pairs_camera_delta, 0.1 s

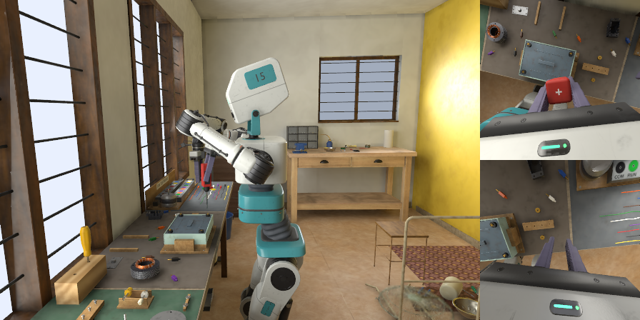R -225 109 1760, 2 99 16, 29 -16 94, 30. L -164 84 1491, -26 97 5, -33 -13 94, 42. Base. Camera 576, -2 -99 -15

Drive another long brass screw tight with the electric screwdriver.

R: position x=+0 y=+0 z=+0 | L: position x=+0 y=+6 z=+10 rotation rx=+0.6 ry=+0.9 rz=+0.5 grip=-10 | base forward=+0 left=+0 turn_left=+0.0
